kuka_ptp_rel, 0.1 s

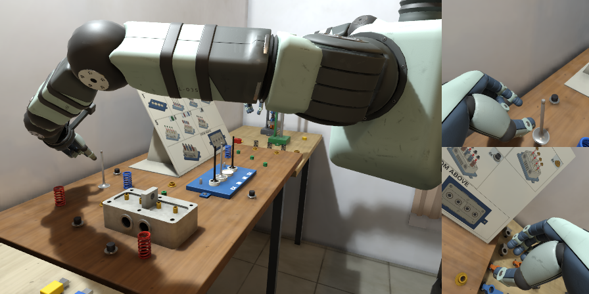R joints 119 33 37 64 29 -19 -54, 676 -309 154, 0 1 -100, 98 18 0, 30, tips 13 18 105, 18 61 105, 3 61 105, -10 61 102. L joints 101 45 37 57 -9 -31 -17, 670 316 96, 6 -66 -74, -100 -10 0, 12, tips 13 -22 104, 12 -57 106, 6 -36 62, -8 -34 55. Torso joints 715. Base. Camera -137 584 350, 72 -64 -27, -66 -75 3

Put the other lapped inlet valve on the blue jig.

R: GRIP(29.8)
L: PTP_REL {A1 -0.20, A2 -0.09, A3 0.02, A4 0.38, A5 -0.09, A6 0.54, A7 -0.04}
L: GRIP(11.8)
